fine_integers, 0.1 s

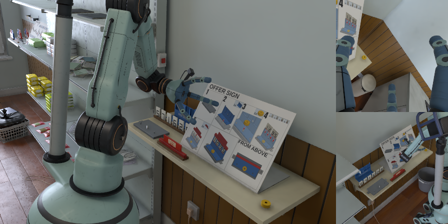R 317 -71 1153, 26 -96 -11, -89 -28 35, 142, tips 0 -82 147, 71 41 147, -71 41 147. Base. Camera -403 -781 1527, 57 72 -38, 79 -61 3
31692,-7144,115336,16048,-8181,10877,14210,0,-8181,14668,7071,4075,14675,-7071,4075,14675,0,0,0

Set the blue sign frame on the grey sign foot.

32331,-6180,115307,16029,-8861,10937,13557,0,-7331,14668,6322,3625,14675,-6321,3625,14675,3,-13,0
